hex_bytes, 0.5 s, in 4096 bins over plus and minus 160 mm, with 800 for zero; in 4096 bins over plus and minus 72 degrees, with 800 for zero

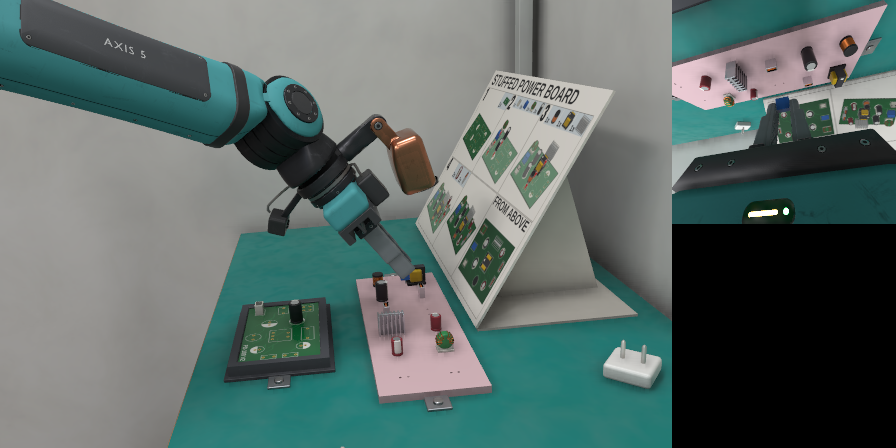R 57 269 697, 59 81 2, -4 0 100, 17. Camera 344, -2 29 96, 100 8 0

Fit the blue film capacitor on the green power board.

C2F8D9502800800800E6A
